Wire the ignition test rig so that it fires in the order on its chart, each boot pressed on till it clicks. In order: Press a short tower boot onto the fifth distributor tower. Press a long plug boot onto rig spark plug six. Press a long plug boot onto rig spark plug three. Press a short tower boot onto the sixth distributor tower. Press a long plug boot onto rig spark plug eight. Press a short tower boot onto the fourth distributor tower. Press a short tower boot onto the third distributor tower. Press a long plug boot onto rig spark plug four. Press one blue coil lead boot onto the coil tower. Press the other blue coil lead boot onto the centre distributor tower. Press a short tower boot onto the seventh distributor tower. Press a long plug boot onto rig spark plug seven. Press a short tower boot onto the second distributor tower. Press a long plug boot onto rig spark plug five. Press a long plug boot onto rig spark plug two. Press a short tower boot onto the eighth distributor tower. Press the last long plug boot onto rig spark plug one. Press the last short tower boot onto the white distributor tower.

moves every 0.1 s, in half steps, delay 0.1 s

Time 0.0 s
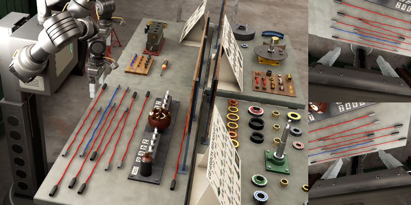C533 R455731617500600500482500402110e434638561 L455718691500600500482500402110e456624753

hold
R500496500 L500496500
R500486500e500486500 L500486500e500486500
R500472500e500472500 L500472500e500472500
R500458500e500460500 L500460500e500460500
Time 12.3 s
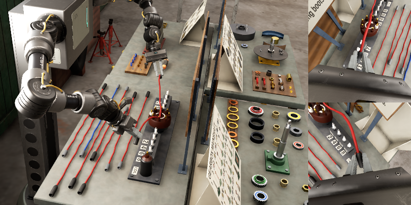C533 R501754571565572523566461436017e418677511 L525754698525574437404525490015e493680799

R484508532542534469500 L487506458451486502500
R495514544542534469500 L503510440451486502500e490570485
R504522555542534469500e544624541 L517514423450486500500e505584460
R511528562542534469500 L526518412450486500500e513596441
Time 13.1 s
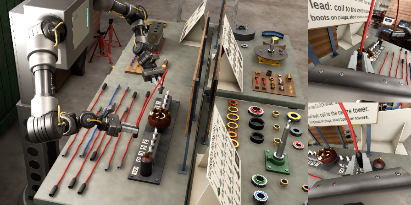C533 R501761590595527513516492402017e422719527 L528759671538523410408504462015e490712787

R576526535 L543522392490496499500
R578518519502502498500 L536518412
R563512509 L528514435
R536506506 L514506465
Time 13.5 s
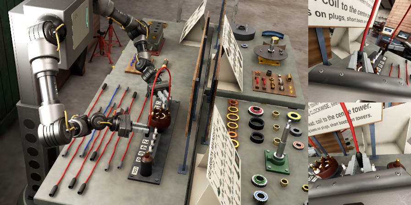C533 R515766598598518507507500400017e427732540 L536763650541513410409501459015e494724767

L504500486
hold
hold
hold
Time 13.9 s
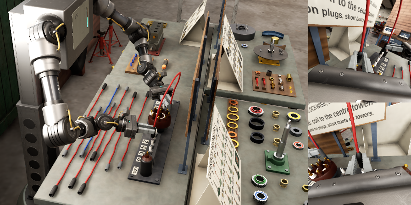C533 R519767599598519507507500400017e430732541 L538764646541514410409501459015e495725762

hold
hold
L500498500
hold
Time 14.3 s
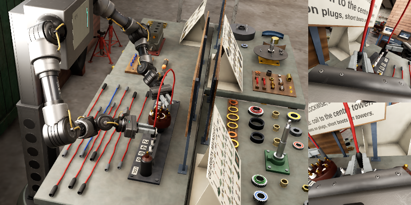C533 R519767599598519507508500400017e429732541 L538764646541514410409501459015e495725762

hold
hold
R502500500 L502500498
R504500498 L504500498 B499500500
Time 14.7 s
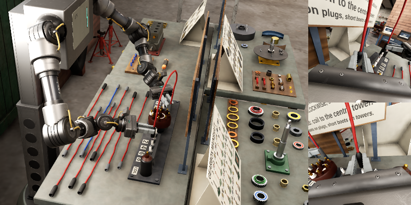C533 R519767599598519507508500400017e429732541 L538764646541514410409501459015e495725762

R506500499 L506500499 B497500500
R510498497 L510500499 B495500500
R514498498 L512498497 B493500500
R518498498 L518498498 B491500500
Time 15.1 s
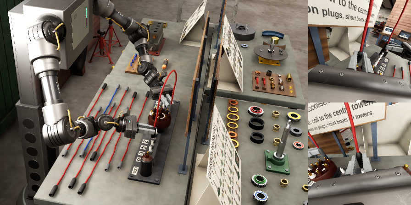C533 R519767599598519507508500400017e429732541 L539764646541514410409501459015e494725762

R521500496 L521500496 B489500500
R525498495 L525500497e512492487 B487500500
R527498495 L527500495e514490485 B486500500
R529498495 L529498495 B485500500
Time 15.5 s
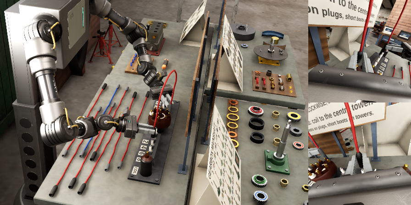C533 R519767599598519507508500400017e427731542 L538764646541514410409501459015e491724761

R531500494 L531498494 B485500500
R533500496e524488501 L533500494 B484500500
R533500496 L533500494 B484500500
R531498494 L531500496 B484500500
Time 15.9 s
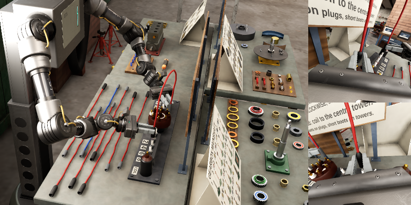C533 R519767599598519507508500400017e424730544 L538764646541514410409501459015e487723758

R531500494 L533498496 B484500500
R529498495 L531498496 B485500500
R527500495 L529498495 B486500500
R527500495 L525500495 B488500499
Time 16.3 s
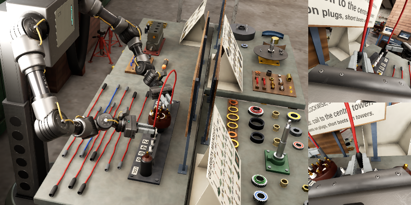C533 R519767599598519507508500400017e421728546 L538764646541514410409501459015e482722756

R525500497 L525502495 B489500499
R521500496 L521500496 B490500500
R517500496 L516500498 B492500500
R510498497 L510498497 B494500500
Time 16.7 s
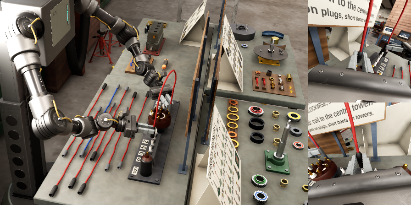C533 R519767599598519507507500400017e419728547 L538764646541514410409501459015e478722754

R506500499 L508500499 B496500500
R504502498
hold
hold
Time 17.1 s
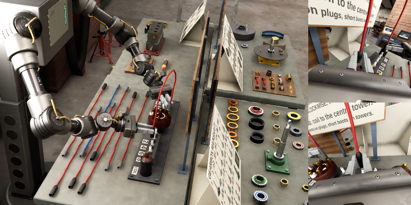C533 R519767599598519507507500400017e418728548 L538764646541514410409501459015e477722753

hold
hold
hold
hold
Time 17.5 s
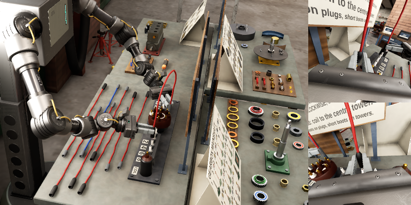C533 R519767599598519507507500400017e418728548 L538764646541514410409501459015e477722753

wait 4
R500502504 L498502504
R499506506 L495506507
R500510504 L495512505
R500516502 L498514502
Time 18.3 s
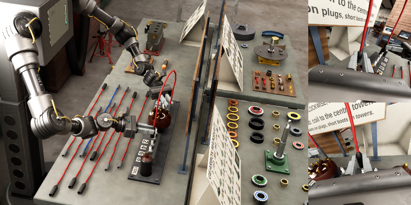C533 R519768599598519507507500400017e418728548 L538765647541514410409501459015e477722753

R500524502 L500518500
R500530500 L500522500
R500534500 L498526500
R500536500 L498526500
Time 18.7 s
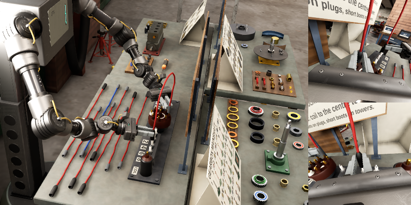C533 R519772600598519507507500400017e417730551 L537768647541514410409501459015e476724752

R498536500 L496530500
R498536500 L498530500
R498528500 L498528500
hold
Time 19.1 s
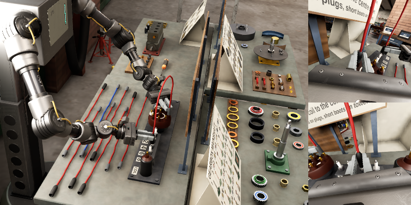C533 R519777600598516507507500400017e417733554 L538771647541511410409501458015e474727749

R500514500 L498512500
R500502500 L498504500
hold
R498500500
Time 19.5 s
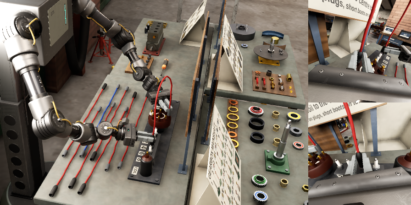C533 R519779600598518507507500400017e417734554 L538772647541512410409501458015e474727749

hold
L496502500
hold
hold
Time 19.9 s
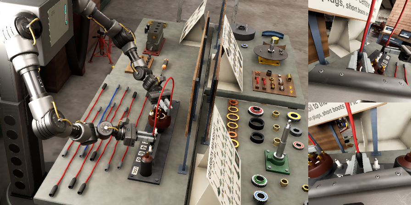C533 R519779600598518507507500400017e417734554 L538772647541513410409501458015e474726750

hold
hold
hold
R498500500500500502510 L496502500502500500510
R498500500500500502509 L496502500502500500508
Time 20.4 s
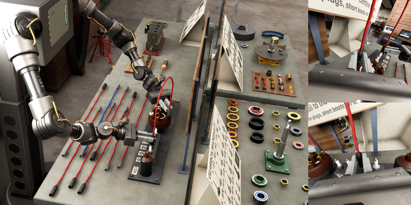C533 R519779600598518507507500400017e417734554 L538772647541513410409501458015e474726750

hold
L498502500
R484496498e495494491 L494496517
R448488496e475492475 L478488552
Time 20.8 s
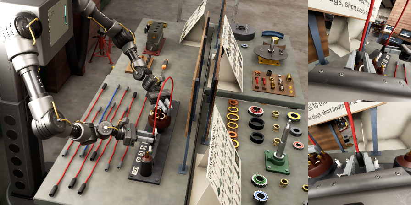C533 R519779600598519507507500400026e417733554 L537772647541514410409501458023e474726750

R414482494495496505500e455482452 L462482588506502501500
R398480496484488514500e451462434 L449480609520506504500
R408482495475480525500 L450482605532510506505
R428490492468474534500 L455492589543512507500
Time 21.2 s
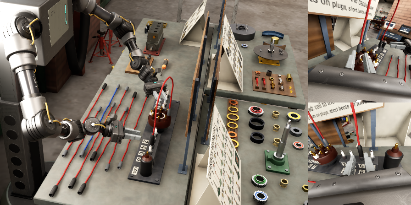C533 R502775599596527511513494401026e410729545 L529769665539523411408503460023e473720768

R449500490465472538500 L462504570547514508500e523406563
R461506487463470540500 L465510560551514508500
R467510486463470540500 L463518556551514508500
R472512485463470540500 L463520556551514508500
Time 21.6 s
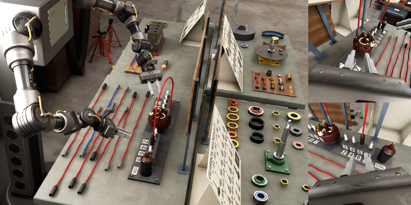C533 R492775597582554518535477409026e408714532 L521770679530552420405510471028e476703783

R474514485463470540500 L461522556551514508500
R474514481463470542500 L463522554551514508500
R476514479461470542500e577434511 L464522552551512508500
R476512479461472542500e590440525 L464522552551512508500
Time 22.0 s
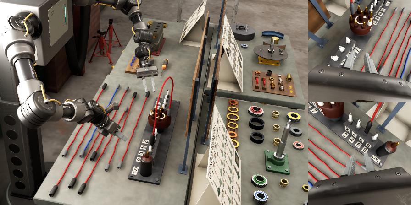C533 R486778594561577517560469426026e415699527 L513774690520578441402513484028e481691784

R476512479461472542500e594450537 L463522554551514508500
R474512479461472542500e597456550 L463520556551514508500
R474512479461472542500 L463520556552512506500
R476512479461472542500 L463520554552512506500e535472424
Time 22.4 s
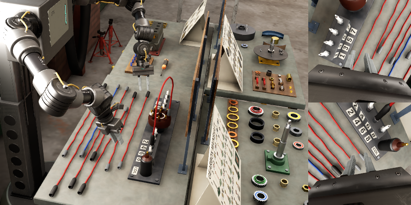C533 R481781590536593504581471449026e432689533 L506778701512594469401511496028e486682777

R476512481461472544500 L464522552553514508500e536474414
R476512481461472542500e590480591 L468520551553512508500
R478516483461472540500e587480599 L468524549552512506500
R482522486463474538500e580482604 L473526545548512506500
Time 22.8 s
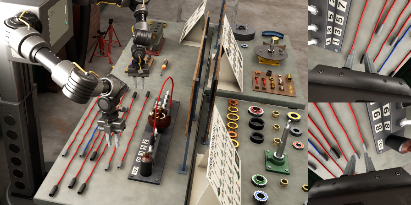C533 R476783586510598483595486472026e449684547 L498783712506600502401506508028e493678762

R483528488470480531500e562498594 L473532541540510505500
R483532488480488518500e533512560 L475534537526506503500
R485528488491494507500 L479530528512502501500
R491518493 L486516515
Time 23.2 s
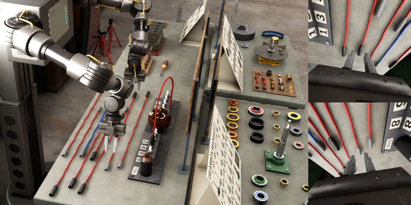C533 R472789584496594467599499485026e461684564 L493789720504597525401500515028e495682748

hold
L500500500
hold
hold
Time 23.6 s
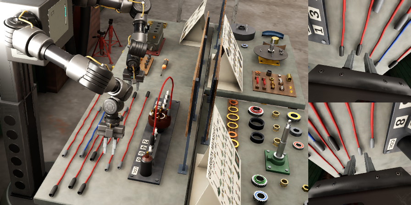C533 R471791583495594466599500486026e461685564 L492790721504597525401500515028e495683748

hold
hold
L498498500
hold
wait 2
